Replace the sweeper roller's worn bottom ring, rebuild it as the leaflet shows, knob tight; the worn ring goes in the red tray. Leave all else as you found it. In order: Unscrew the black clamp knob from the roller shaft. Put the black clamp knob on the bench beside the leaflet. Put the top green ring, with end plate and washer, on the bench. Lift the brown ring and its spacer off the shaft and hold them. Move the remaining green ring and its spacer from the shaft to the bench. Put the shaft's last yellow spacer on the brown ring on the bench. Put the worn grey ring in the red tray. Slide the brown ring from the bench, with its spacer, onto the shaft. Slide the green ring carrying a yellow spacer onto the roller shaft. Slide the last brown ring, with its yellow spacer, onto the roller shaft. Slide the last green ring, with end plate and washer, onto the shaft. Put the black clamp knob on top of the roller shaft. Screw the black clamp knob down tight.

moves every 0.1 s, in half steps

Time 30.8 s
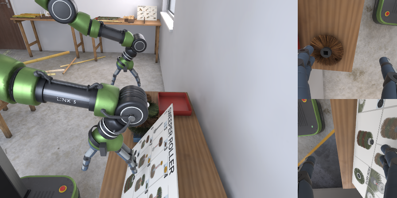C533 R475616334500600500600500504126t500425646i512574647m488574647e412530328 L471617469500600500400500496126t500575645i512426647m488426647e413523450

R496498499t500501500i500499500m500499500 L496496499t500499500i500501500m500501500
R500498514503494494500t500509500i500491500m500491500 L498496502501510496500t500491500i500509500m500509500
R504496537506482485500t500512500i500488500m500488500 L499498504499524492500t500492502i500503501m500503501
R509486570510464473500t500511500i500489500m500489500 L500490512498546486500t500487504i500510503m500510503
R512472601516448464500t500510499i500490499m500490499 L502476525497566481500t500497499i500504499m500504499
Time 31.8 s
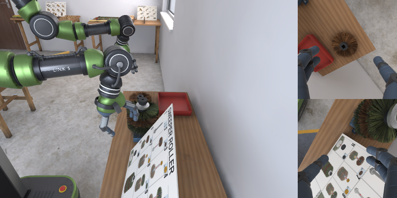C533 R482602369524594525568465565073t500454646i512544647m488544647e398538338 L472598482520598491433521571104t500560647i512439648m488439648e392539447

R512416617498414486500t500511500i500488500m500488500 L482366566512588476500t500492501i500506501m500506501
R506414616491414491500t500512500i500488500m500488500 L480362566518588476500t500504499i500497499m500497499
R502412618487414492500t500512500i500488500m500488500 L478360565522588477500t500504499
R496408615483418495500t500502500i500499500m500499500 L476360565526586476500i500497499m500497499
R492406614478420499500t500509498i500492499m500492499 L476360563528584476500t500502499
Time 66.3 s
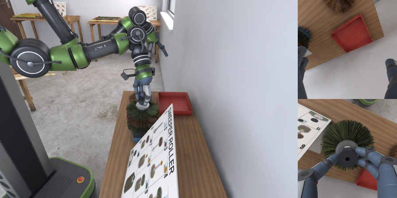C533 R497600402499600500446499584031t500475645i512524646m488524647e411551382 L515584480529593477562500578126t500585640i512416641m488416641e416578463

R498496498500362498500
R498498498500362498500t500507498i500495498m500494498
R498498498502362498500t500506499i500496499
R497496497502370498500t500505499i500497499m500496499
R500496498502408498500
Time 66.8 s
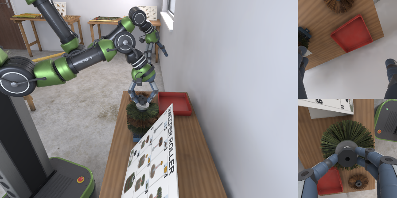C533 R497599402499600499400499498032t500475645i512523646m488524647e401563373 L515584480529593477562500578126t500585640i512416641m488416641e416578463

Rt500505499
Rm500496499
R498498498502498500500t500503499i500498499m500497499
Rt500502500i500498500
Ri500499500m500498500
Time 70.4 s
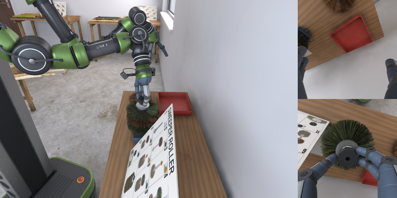C533 R497600402500600501475499597035t500473645i512525647m488525647e414547383 L515584480529593477562500578126t500585640i512416641m488416641e416578463

R495496497498542500500t500507498i500495498m500494498
R497496497500470500500t500511497i500492498m500491498
R498496498500412500500m500492498
R498496498500376500500i500492498
R495496497500366500500t500507498
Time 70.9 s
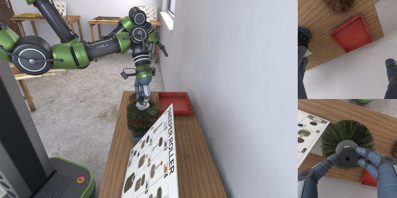C533 R497599402499600500455499589031t500476645i512524646m488523646e411551381 L515584480529593477562500578126t500585640i512416641m488416641e416578463

R497496497500364498500i500494498m500494498
R498496498500362498500t500506499i500494499m500495499
R498496498502362498500i500495499
R498496498502370498500t500505499
R498496498502410498500m500496499
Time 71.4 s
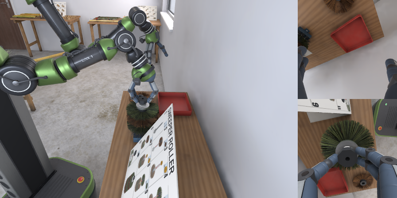C533 R497599402499600499400499507032t500475645i512524647m488523646e401563373 L515584480529593477562500578126t500585640i512416641m488416641e416578463

R500496498502454498500t500505499i500496499
R498498498t500504499m500497499
hold
Rt500503499i500497499
hold
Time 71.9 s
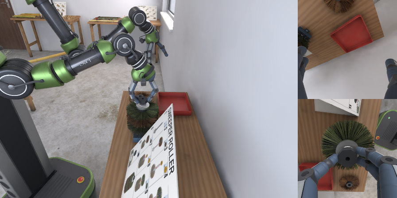C533 R497599402500600500401500487032t500475645i512524647m488524646e401564371 L515584480529593477562500578126t500585640i512416641m488416641e416578464

Rt500502499m500498499
R498498498500498500500t500501500i500499500m500499500
R498498498500504500500t500499500i500501500m500501500
R498498498500544500500t500498500i500502500m500502500
R496498499500588500500t500497500i500503500m500504500
R496498499500622500500t500496500i500505500m500505500
R498498498500634500500t500495500i500505500m500505500
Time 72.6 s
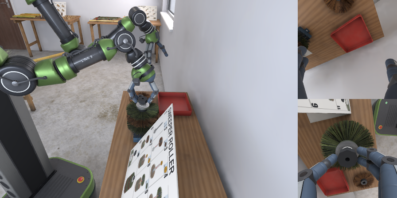C533 R497599402499600500404499528039t500471645i512528647m488528647e402562375 L515584480529593477562500578126t500585640i512416641m488416641e416578463

R500496498500638498500t500496500
R500496498498638498500t500504500i500495500m500495500
R498496498498638500500t500505500i500495500m500495500
R496496499498630500500i500495500m500495500
R495496497498592500500t500501500i500499500m500499500
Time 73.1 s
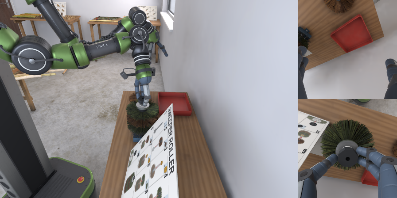C533 R497599402500600501475499597036t500473645i512526647m488526647e414547383 L515584480529593477562500578126t500585640i512416641m488416641e416578463

R495496497498540500500t500505499i500495499m500496499
R498498498500470500500t500511497i500491498m500491498
R498498498500412500500t500514496i500488497m500489497
R498498498500376500500t500510497i500491497m500492498
R495498497500364500500
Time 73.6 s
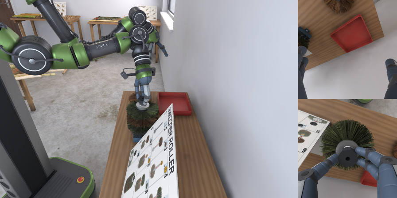C533 R497599402499600500455499589031t500476645i512524646m488523646e411551381 L515584480529593477562500578126t500585640i512416641m488416641e416578463

R498498498500364498500t500508498i500492498m500494499
R498498498500364498500t500507499
R498498498502362498500i500493499m500495499
R497498497502370498500t500505499i500495499m500496499
R497498497502408498500t500502499i500499499m500499499
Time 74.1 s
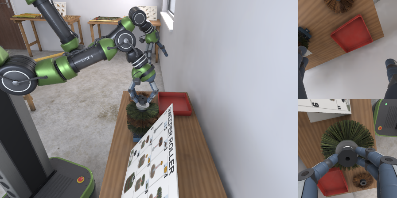C533 R497599402499600499400499507031t500475645i512524647m488523646e401563373 L515584480529593477562500578126t500585640i512416641m488416641e416578463

R498498498502458498500t500500499i500501500m500501500
R498498498502528500500t500498500i500502500m500502500
R498498498502586500500t500497500i500503500m500504500
R498498498500622500500t500496500i500505500m500505500
R496498499500634500500t500495500m500506500
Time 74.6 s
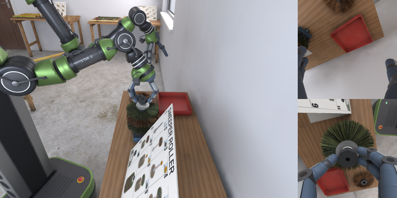C533 R497599402499600500404499528039t500472645i512528647m488527646e402562375 L515584480529593477562500578126t500585640i512416641m488416641e416578464

R498496498500638500500m500504500
R498498498498638498500t500503501i500495500m500496500
R498496498498638500500i500495500m500495500
R498496498498630500500i500495500
R497494497498592500500t500501500i500499500m500499500
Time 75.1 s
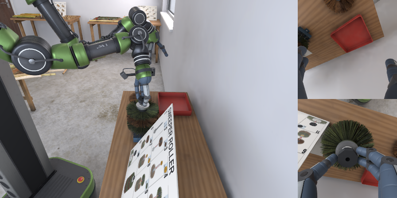C533 R497599402500600501475499597036t500473646i512525647m488526646e414547383 L515584480529593477562500578126t500585640i512416641m488416641e416578463

R497496497498542500500t500506498i500495499m500496499
R498498498500470500500t500511497i500492498m500492499
R498496498500414500500t500513496i500489497m500490498
R496496499500376500500t500508498i500492498m500494499
R496496499500364498500i500492498
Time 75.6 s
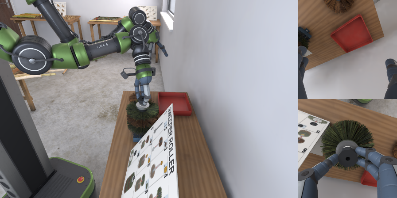C533 R497599402499600500455499589031t500476645i512524647m488523646e411551382 L515584480529593477562500578126t500585640i512416641m488416641e416578463

R498494498500362498500t500507498
R498494498500362498500t500506498i500493498m500496499
R498494498502362498500t500506499
R498494498502370498500t500505499i500494499
R500492498502410498500m500497499
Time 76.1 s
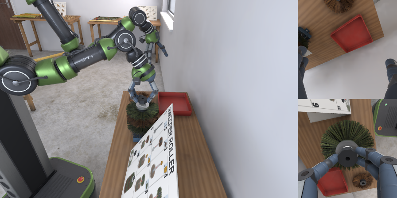C533 R497599402499600499400499507032t500475645i512524647m488523646e401563373 L515584480529593477562500578126t500585640i512416641m488416641e416578463

R500494498502454498500
Ri500495499
R498494498t500504499
Rm500498499
Ri500496498
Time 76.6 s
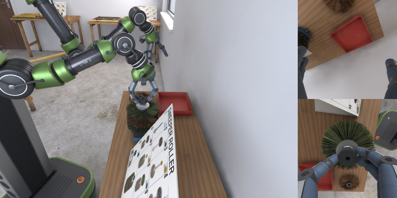C533 R497599402500600500401500487032t500475645i512525647m488524646e401564371 L515584480529593477562500578126t500585640i512416641m488416641e416578464

Rt500503500i500497499m500499500
R498498498502498500500t500501500i500499500m500499500
R498500498500504500500t500499500i500501500m500501500
R496500499500544500500t500498500i500502500m500502500
R496500499500590500500t500496500i500503500m500503500
R496500499500622500500t500495500i500504500m500504500
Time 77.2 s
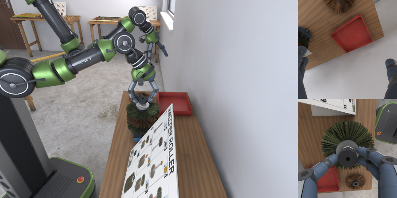C533 R497599402500600500400500509037t500473646i512527647m488526647e401563373 L515584480529593477562500578126t500585640i512416641m488416641e416578463

R498500498500634500500t500494500i500505500m500504500
R498498498498636500500t500497500m500504500
R498498498498638500500t500505500i500494500m500495500
R498498498498638500500t500505500i500494500m500495500
R498496498498630498500t500505500i500494500
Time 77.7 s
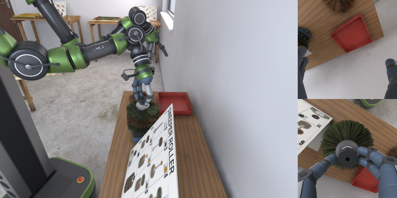C533 R497599402500600501456499590038t500472646i512527647m488526647e411551381 L515584480529593477562500578126t500585640i512416641m488416641e416578463

R497496497498592498500t500503499i500497499
R495496497498540500500t500508498i500494498m500494499
R495498497500470502500t500510497i500492497m500493498
R498496498500414502500t500507498i500493498m500495498
R496496499500378500500m500496499
